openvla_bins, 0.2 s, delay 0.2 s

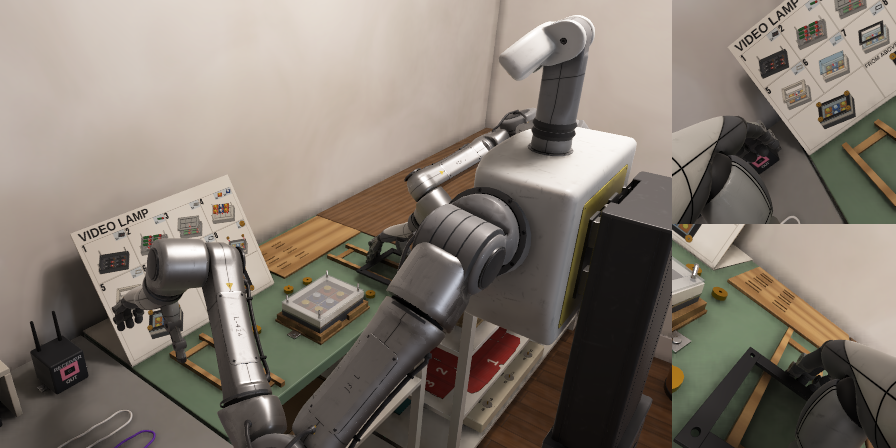R 144 115 1563, -2 89 46, -76 -32 57, 104, tips 9 -12 131, 25 117 133, 7 116 133, -11 115 131. L -317 206 1072, 0 89 45, 78 29 -56, 104, tips 7 24 126, 25 -126 126, 7 -126 127, -11 -127 123. Base. Camera 830, 1 -89 -45

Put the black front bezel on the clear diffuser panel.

128 125 126 128 128 128 240 127 126 128 128 128 128 128 129 128 128 128 128 128 128 128 128 128 128 255 128 128 128 128 128 128 128 128 128 128 128 128 128 128 128
